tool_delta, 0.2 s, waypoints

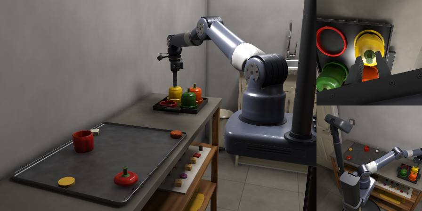R 83 347 1629, 0 100 -1, 3 1 100, 28. Base. Camera 461, -1 28 96, 100 3 0

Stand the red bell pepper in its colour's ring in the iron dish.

R500500500499500502500 B500500500
